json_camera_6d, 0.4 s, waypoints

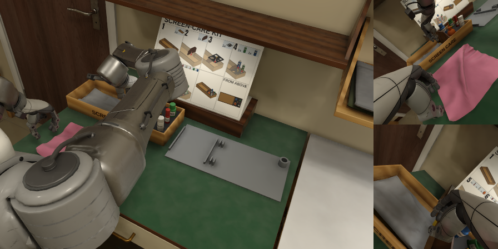R -231 -90 1179, -4 74 67, 28 -64 72, 21, tips 15 32 134, 25 69 136, 6 70 135, -11 43 71. L -486 24 1037, -12 79 60, -52 47 -71, 40, tips 14 -23 134, 26 -79 136, 7 -79 135, -11 -43 71. Base. Camera 800, 9 -75 -65
{"right": {"position": [-0.231, -0.090, 1.179], "rotation": [-0.960, -0.214, 0.179, 0.276, -0.636, 0.720], "gripper": 0.021, "thumb": [0.015, 0.032, 0.134], "index": [0.025, 0.069, 0.136], "middle": [0.006, 0.070, 0.135], "ring": [-0.011, 0.043, 0.071]}, "left": {"position": [-0.486, 0.024, 1.037], "rotation": [0.843, 0.403, -0.357, -0.524, 0.466, -0.712], "gripper": 0.040, "thumb": [0.014, -0.023, 0.134], "index": [0.026, -0.079, 0.136], "middle": [0.007, -0.079, 0.135], "ring": [-0.011, -0.043, 0.071]}, "base": [0.000, 0.000, 0.000]}

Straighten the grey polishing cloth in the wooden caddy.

{"right": {"position": [-0.218, -0.070, 1.207], "rotation": [-0.961, -0.167, 0.222, 0.276, -0.664, 0.695], "gripper": 0.022, "thumb": [0.016, 0.032, 0.134], "index": [0.025, 0.069, 0.136], "middle": [0.007, 0.070, 0.135], "ring": [-0.011, 0.043, 0.072]}, "left": {"position": [-0.485, 0.024, 1.037], "rotation": [0.843, 0.403, -0.357, -0.525, 0.466, -0.712], "gripper": 0.040, "thumb": [0.014, -0.023, 0.134], "index": [0.026, -0.078, 0.136], "middle": [0.007, -0.078, 0.135], "ring": [-0.011, -0.043, 0.071]}, "base": [0.000, 0.000, 0.000]}
